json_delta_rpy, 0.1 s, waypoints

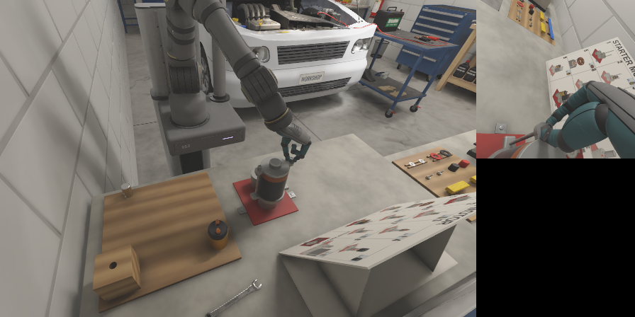R 451 193 995, -1 0 -100, 59 81 -1, 0, tips 12 30 104, 13 48 105, 6 37 55. Base. Camera 799 -112 1379, -68 30 -67, 37 93 4

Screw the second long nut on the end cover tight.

{"arm": {"position": {"x": 0.0, "y": 0.5, "z": 0.1}, "rotation": {"roll": -0.4, "pitch": -0.2, "yaw": -26.1}, "thumb": {"thumb_x": 2.4, "thumb_y": 11.9, "thumb_z": -4.1}, "index": {"index_x": 1.8, "index_y": -11.2, "index_z": -4.2}, "middle": {"middle_x": 0.0, "middle_y": 0.0, "middle_z": -1.1}}}
